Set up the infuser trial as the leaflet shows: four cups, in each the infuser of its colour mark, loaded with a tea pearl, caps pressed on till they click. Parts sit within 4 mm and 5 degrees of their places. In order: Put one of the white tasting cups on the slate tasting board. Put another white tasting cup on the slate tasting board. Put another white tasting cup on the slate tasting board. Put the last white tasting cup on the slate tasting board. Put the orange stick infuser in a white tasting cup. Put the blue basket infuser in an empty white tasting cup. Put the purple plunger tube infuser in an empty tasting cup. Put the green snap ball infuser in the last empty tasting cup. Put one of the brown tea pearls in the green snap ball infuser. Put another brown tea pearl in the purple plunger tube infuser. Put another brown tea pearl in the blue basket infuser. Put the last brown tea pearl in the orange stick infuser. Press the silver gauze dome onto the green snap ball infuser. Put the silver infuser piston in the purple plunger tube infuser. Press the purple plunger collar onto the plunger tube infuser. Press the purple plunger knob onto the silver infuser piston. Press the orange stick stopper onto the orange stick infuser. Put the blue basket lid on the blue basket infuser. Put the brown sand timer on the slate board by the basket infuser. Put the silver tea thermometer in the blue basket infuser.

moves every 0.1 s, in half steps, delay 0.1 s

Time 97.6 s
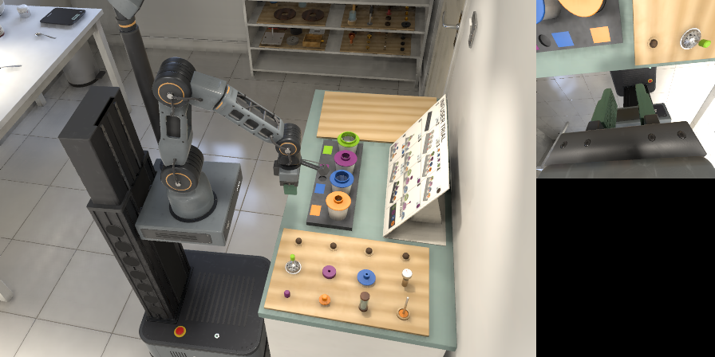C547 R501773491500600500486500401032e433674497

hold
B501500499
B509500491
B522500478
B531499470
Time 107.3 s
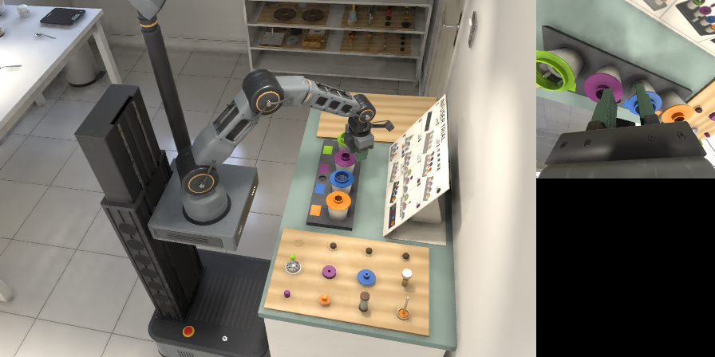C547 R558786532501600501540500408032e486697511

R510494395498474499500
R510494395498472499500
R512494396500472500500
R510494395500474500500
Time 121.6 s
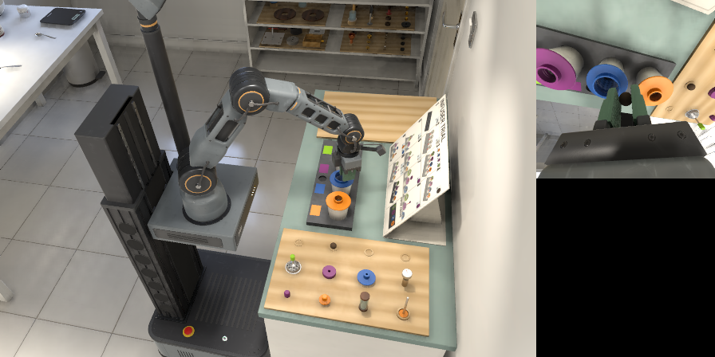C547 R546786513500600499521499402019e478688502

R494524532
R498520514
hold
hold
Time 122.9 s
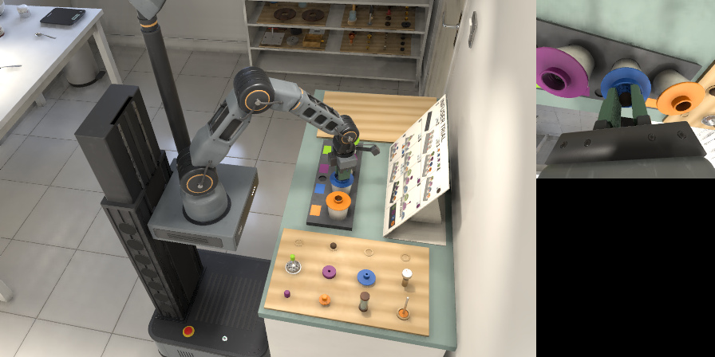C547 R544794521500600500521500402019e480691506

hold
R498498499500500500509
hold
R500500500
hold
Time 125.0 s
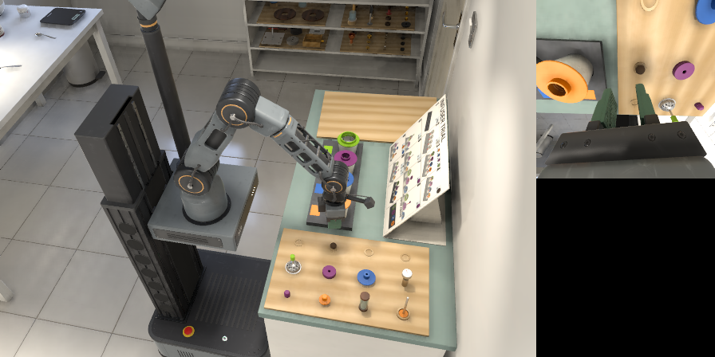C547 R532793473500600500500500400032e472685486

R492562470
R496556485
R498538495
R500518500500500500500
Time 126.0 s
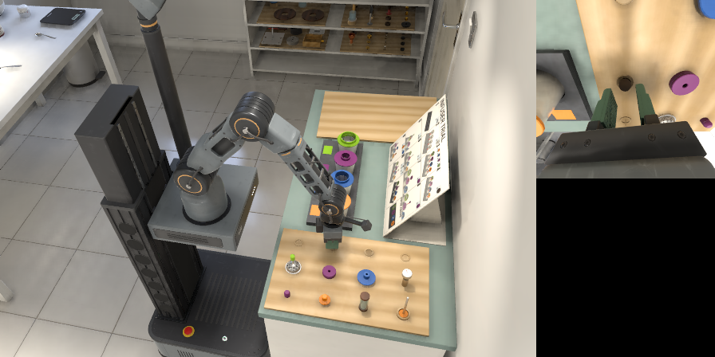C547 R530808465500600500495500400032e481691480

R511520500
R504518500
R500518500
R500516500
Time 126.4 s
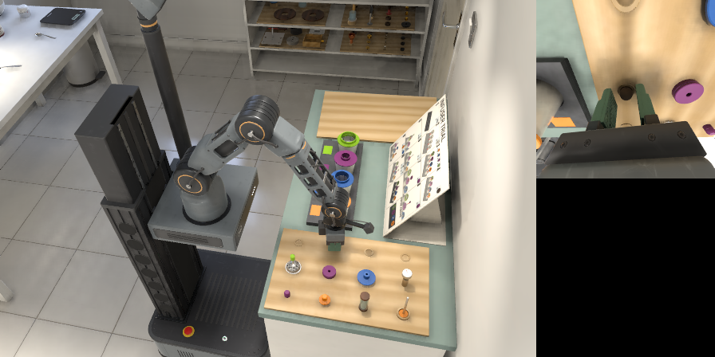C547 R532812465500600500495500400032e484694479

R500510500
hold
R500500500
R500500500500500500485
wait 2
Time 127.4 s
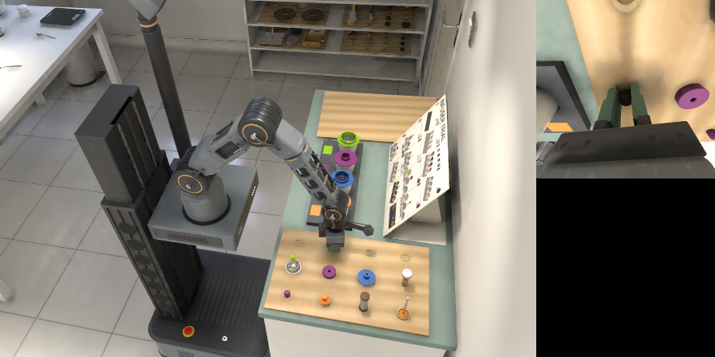C547 R532814465500600500495500400019e485696479

hold
R499476502
R501450507
R503432521
R507426538
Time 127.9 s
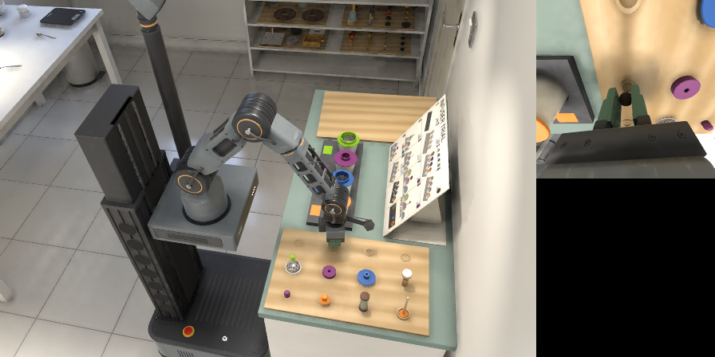C547 R532807466501600500495500400019e482692480

R512428556
R514436570
R517450578
R518460581
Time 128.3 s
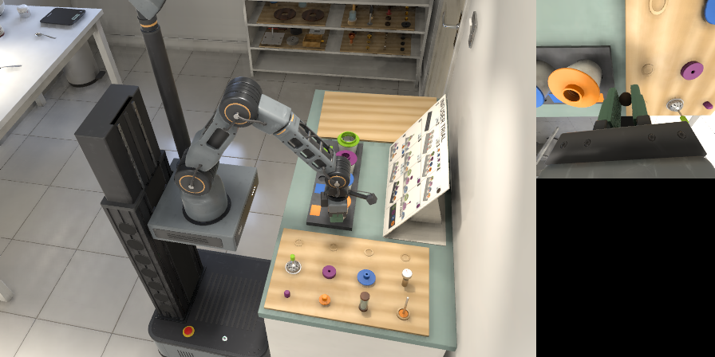C547 R535792479500600500495500400019e474685488

R516470575
R513482568
R509504548
R507522527
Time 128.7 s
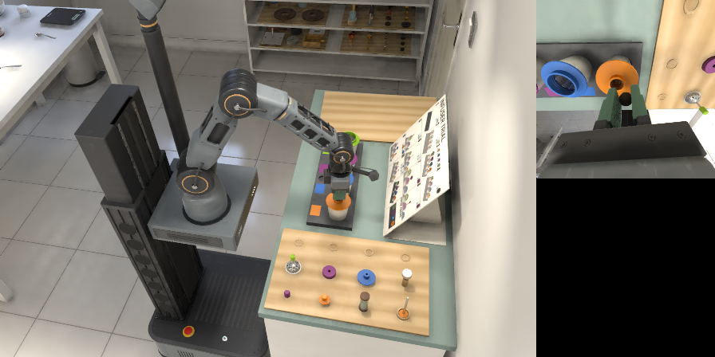C547 R538787493500600500495500400019e472684494

R504518511
R500506504
hold
hold
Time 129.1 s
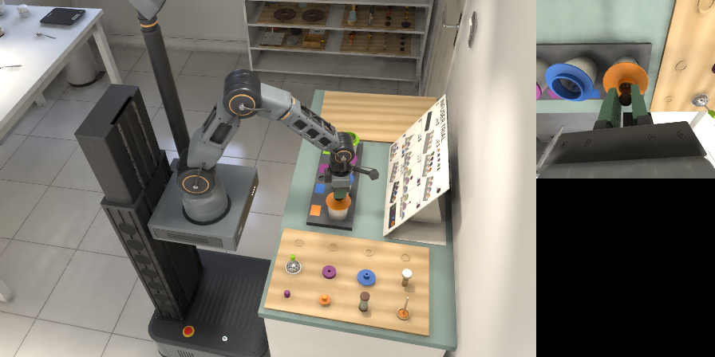C547 R538790497500600500495500400019e474685496

hold
R500512500
R502522501
R502522501
R500516500
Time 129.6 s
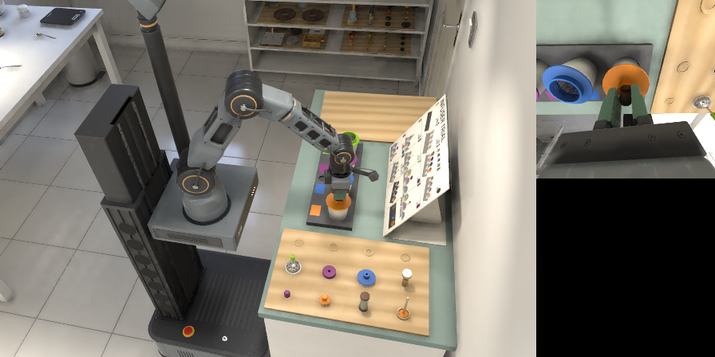C547 R539792497500600500495500400019e476686496

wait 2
R500500500
hold
R500500500500502500509
hold
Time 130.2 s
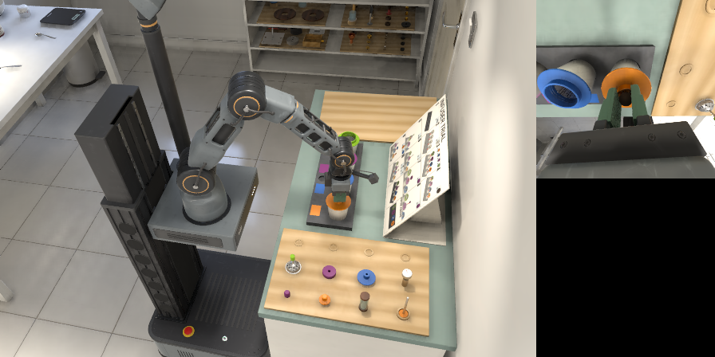C547 R539794497500600500495500400019e477687496

R500500500500500500500
hold
hold
hold
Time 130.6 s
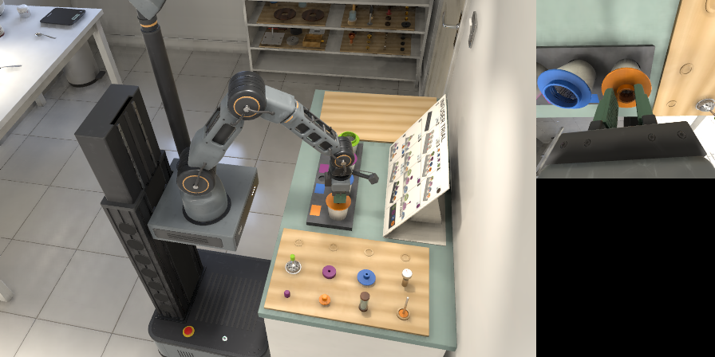C547 R539794497500600500495500400028e477687496

R499496497
R490478489
R478460475
R457468450500502500500
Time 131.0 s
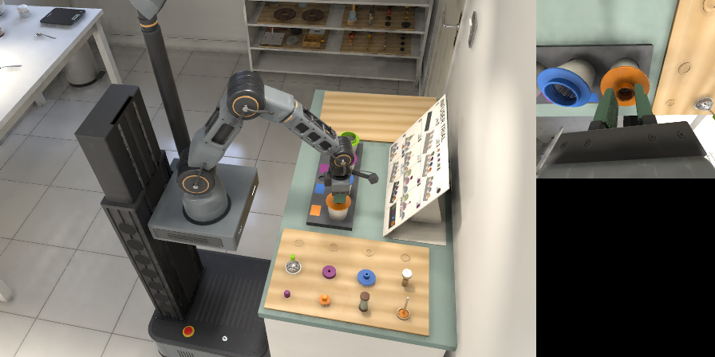C547 R538792496500600500495500400028e475686495

R441488427
R432500417500504500500
R431502416500506500500
R431502416499506502500
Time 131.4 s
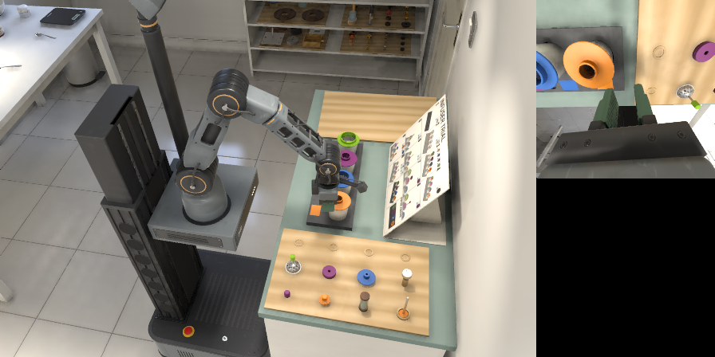C547 R526788482501600500493500400028e465681490

R431504416
R431504416499504502500
R432504417498506499500
R435510420
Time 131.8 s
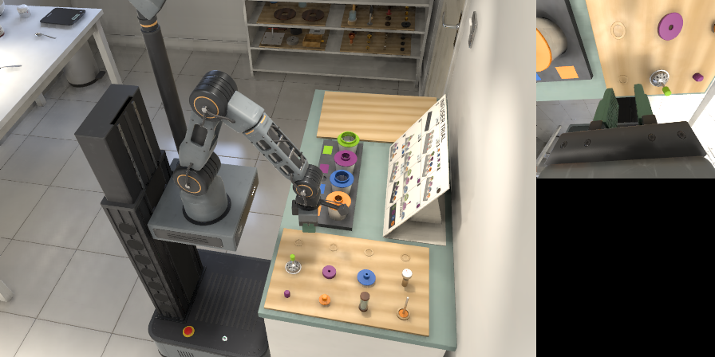C547 R511789464500600501489501401028e457678485

R442518430499504502500
R459530451
R476538471
R491526487
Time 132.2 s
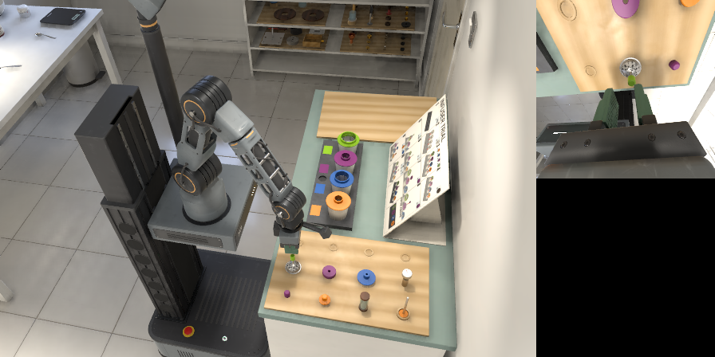C547 R499793450500600501486501401028e454678480

hold
R500500500
hold
hold
R508508497
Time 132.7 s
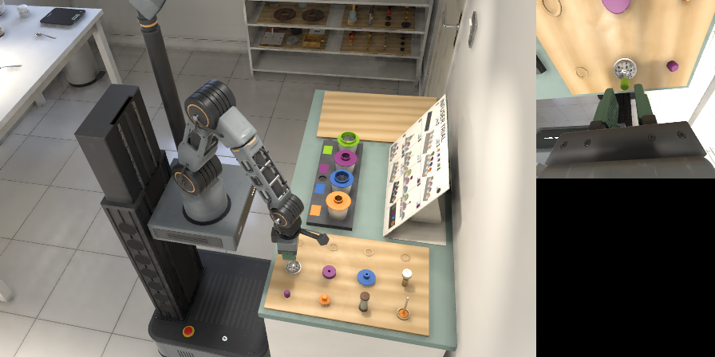C547 R498796448500600500486500401028e456679478

R515516496
R512522497
R504522500
R500522500
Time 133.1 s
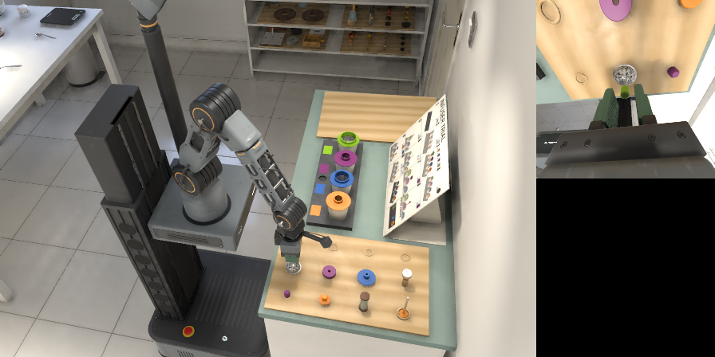C547 R500799447500600500486500401028e460681476

R500520500
R500512500
hold
hold
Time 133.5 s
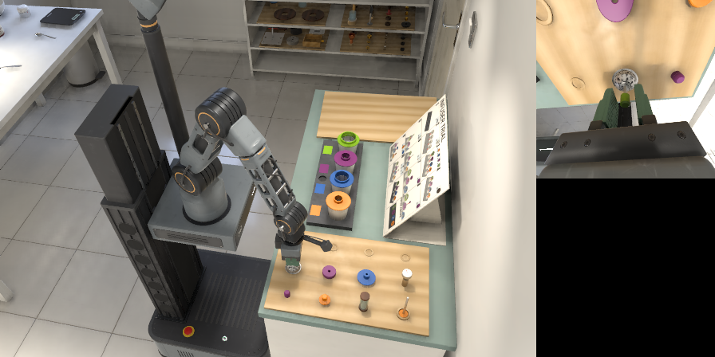C547 R500803447500600500486500401028e462682474

R500500500500500500472
hold
hold
hold
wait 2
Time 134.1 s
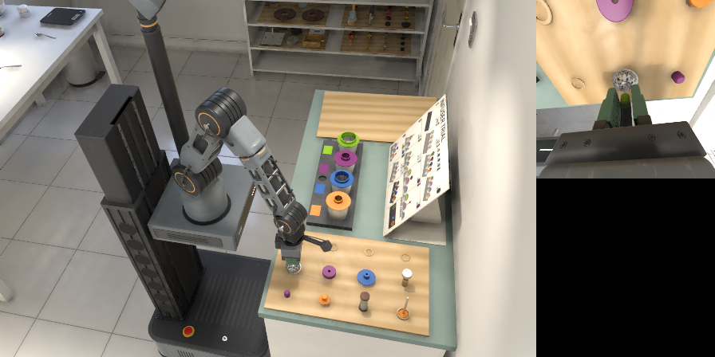C547 R500803447500600500486500401020e463682474

hold
hold
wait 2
R501472503
R504444511
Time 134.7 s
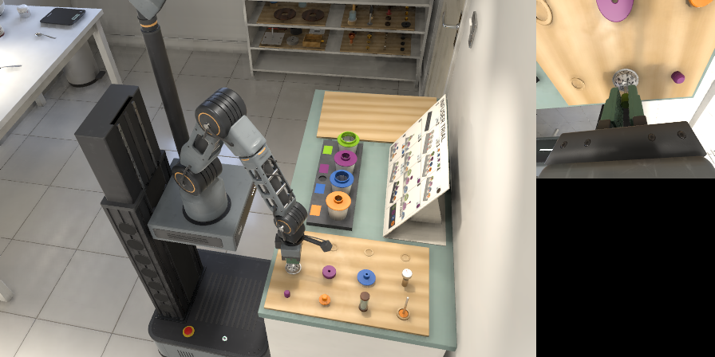C547 R500803447500600500486500401012e463682474

R511428529500498500500
R521426547500496500500
R531434567500494500500
R538450581500494500500
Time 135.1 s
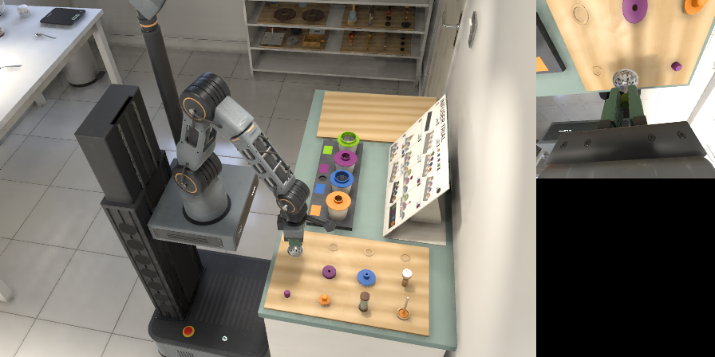C547 R503787455500600499488499401012e453677483

R543468590502492501500
R543478594502492501500
R544486597501492498500
R544492597501490498500
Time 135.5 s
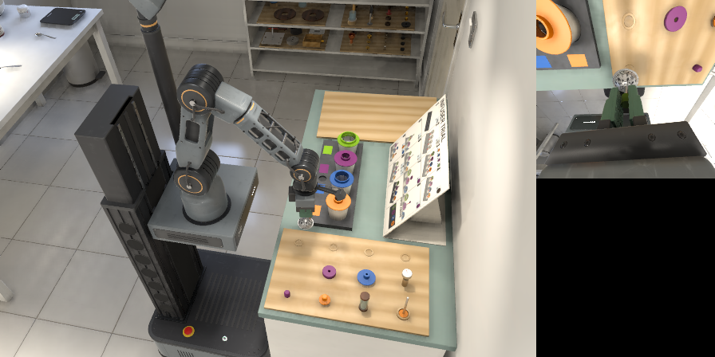C547 R511781472500600499493499400012e450675490

R546494598503490499500
R546494598502490501500
R545494599502492501500
R546494598503492499500
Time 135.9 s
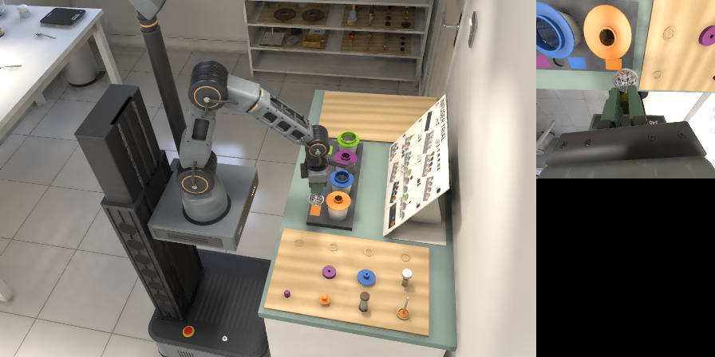C547 R520779493500600499500499400012e454676494

R544494597503490499500
R544494597500490500500
R545496599500490500500
R546496598503492499500
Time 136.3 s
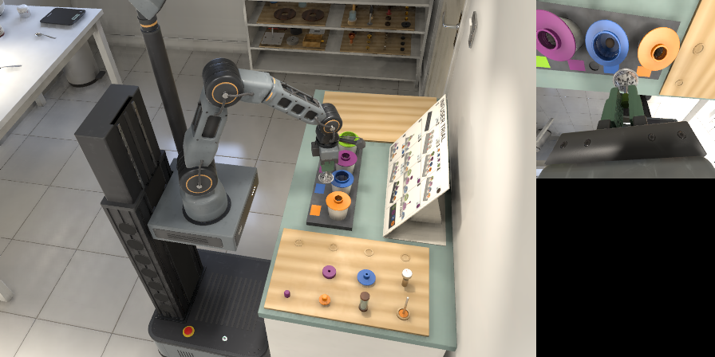C547 R531777517500600499508499400012e462679501

R544494597503492499500
R544494597500490500500
R544494597500490500500
R544496597501492498500
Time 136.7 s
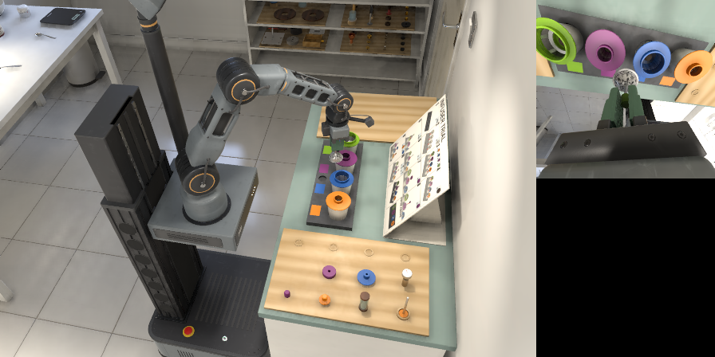C547 R541775538500600499515499401012e471685509

R542496596501494498500
R543496594502494501500
R540502586502494501500
R533510572
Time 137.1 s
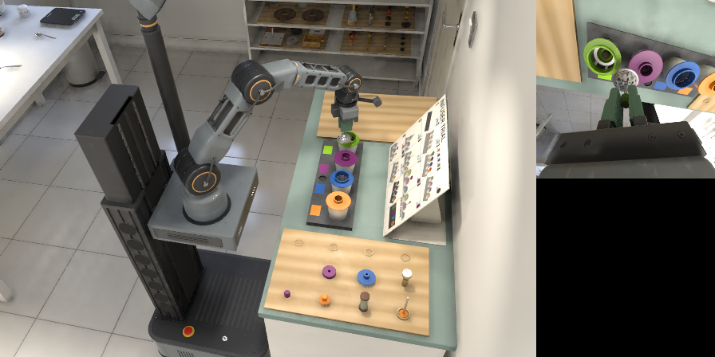C547 R550774559499600499520500402012e479694520

R523522550
R514530528501500498500
R506522511
hold
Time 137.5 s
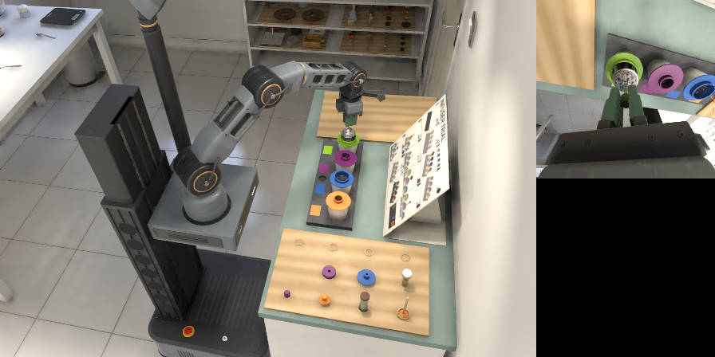C547 R554779569500600499521500402012e485703527

hold
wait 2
R502508501
R502518501
R502530501
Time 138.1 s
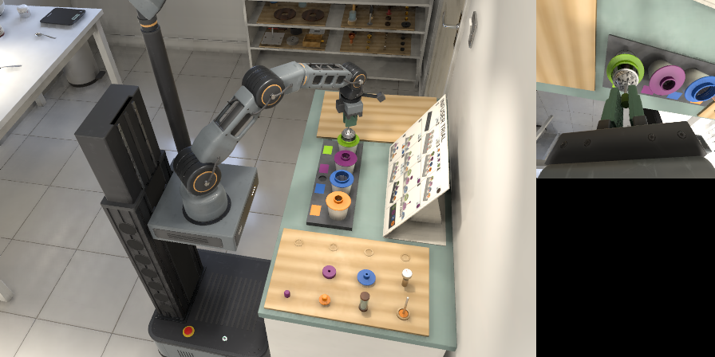C547 R555780569500600500521500402012e486704527

R500538500
R501542498
R501544498
R500538500
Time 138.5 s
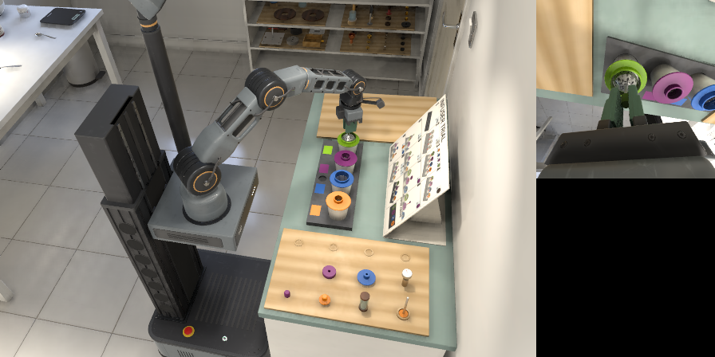C547 R555788569500600500521500402012e487707528

R500530500
R500518500
hold
hold
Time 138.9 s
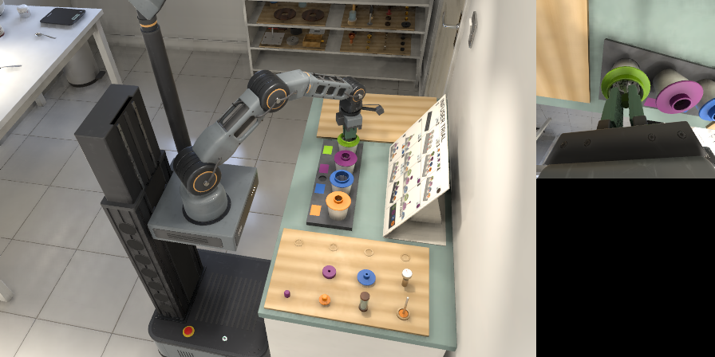C547 R555793569500600500521500402012e489709529

R500504500500500500514
R500502500500500500510
hold
R500496500
R501470498
R500444489
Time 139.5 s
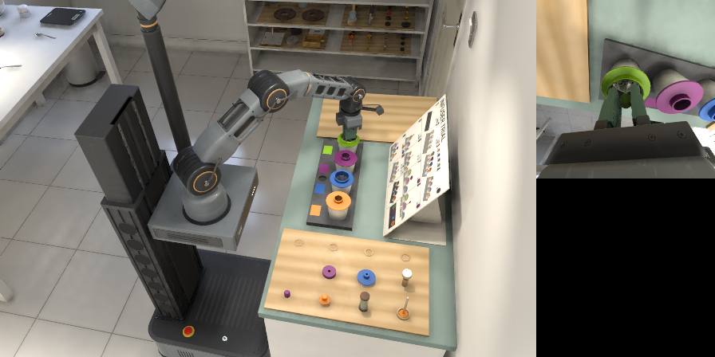C547 R555793569500600500521500402018e489709529

R504448453
R509470416
R511488398501502498500
R510496395501504498500
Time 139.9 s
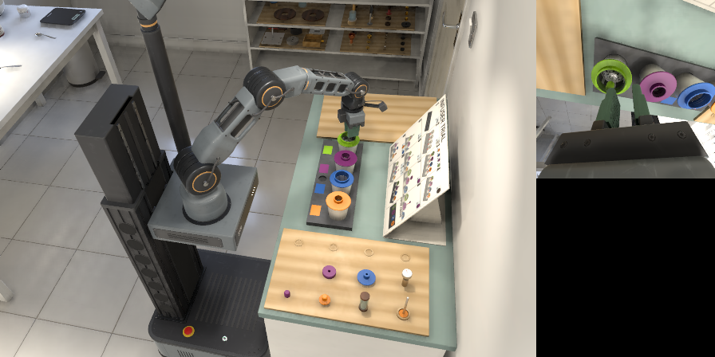C547 R556784562500600500521500402022e486702523

R510498395499504497500
R512498396500504496500
R510498395500506496500
R511498393500506496500
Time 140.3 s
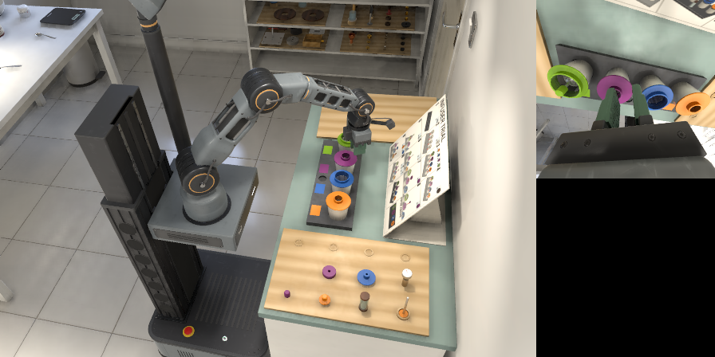C547 R558783536503600501518500402022e485696512

R513498394500506496500
R510498395500506496500
R510498395500506496500
R510498395500506496500
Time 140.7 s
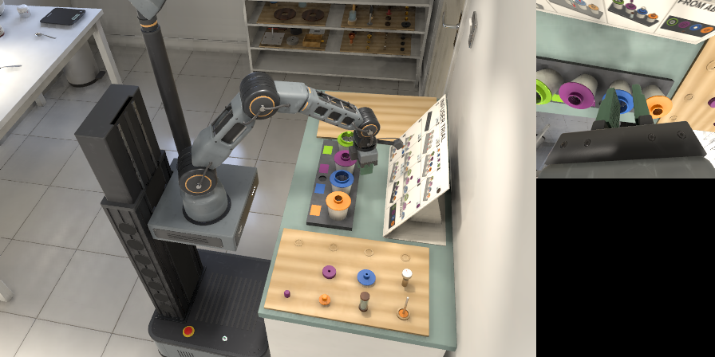C547 R561783516506600501514500401022e484693502

R512498396500506496500
R512498396500506496500
R510500395500506496500
R511500393498506495500
